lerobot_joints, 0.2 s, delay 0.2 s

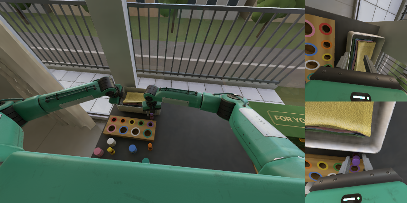R joints 65 11 -91 86 65 -82 63, 532 50 63, 0 0 -100, 24 -97 0, 38. L joints 56 54 -73 116 50 -77 -31, 567 248 153, 37 -3 -93, 93 -4 37, 50. Torso joints 640. Base. Head 5 52. Camera 130 8 722, 61 5 -79, 9 -100 0
{"right_j1.pos": 64.8, "right_j2.pos": 10.6, "right_j3.pos": -91.2, "right_j4.pos": 85.8, "right_j5.pos": 65.4, "right_j6.pos": -82.5, "right_j7.pos": 63.3, "right_grip.pos": 34, "left_j1.pos": 56.3, "left_j2.pos": 53.9, "left_j3.pos": -72.8, "left_j4.pos": 115.9, "left_j5.pos": 49.9, "left_j6.pos": -76.5, "left_j7.pos": -31.0, "left_grip.pos": 46, "t1.pos": 640.4, "forward.pos": 0.0, "left.pos": 0.0, "turn_left.pos": 0.0, "pan.pos": 5.0, "tilt.pos": 52.0}

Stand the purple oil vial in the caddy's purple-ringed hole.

{"right_j1.pos": 64.8, "right_j2.pos": 10.5, "right_j3.pos": -91.2, "right_j4.pos": 85.7, "right_j5.pos": 65.5, "right_j6.pos": -82.6, "right_j7.pos": 63.3, "right_grip.pos": 27, "left_j1.pos": 56.3, "left_j2.pos": 53.9, "left_j3.pos": -72.8, "left_j4.pos": 115.9, "left_j5.pos": 49.9, "left_j6.pos": -76.5, "left_j7.pos": -31.0, "left_grip.pos": 46, "t1.pos": 640.4, "forward.pos": 0.0, "left.pos": 0.0, "turn_left.pos": 0.0, "pan.pos": 5.1, "tilt.pos": 52.0}
